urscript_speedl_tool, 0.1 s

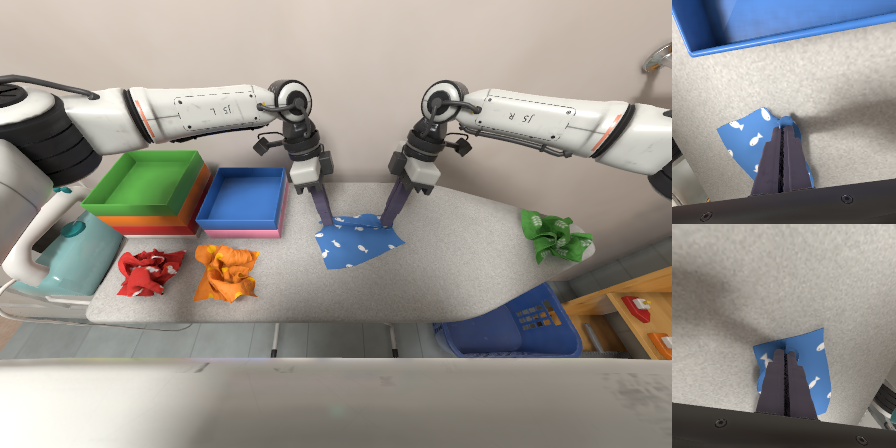R 122 432 317, -23 95 -24, 3 -23 -97, 2. L -21 432 317, 22 95 -24, 3 24 97, 2. Base. Head 0 55. Camera 1340, 0 82 57, 100 0 0

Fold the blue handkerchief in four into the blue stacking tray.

speedl(in_tool([-0.001, -0.001, -0.004, 0.00, 0.00, 0.00]), a=5) # right
rq_move(247) # right
speedl(in_tool([0.000, 0.000, 0.000, 0.00, 0.00, 0.00]), a=5) # left
rq_move(255) # left
set_base([0.000, 0.000, 0.00])
set_head([0.00, 0.00])
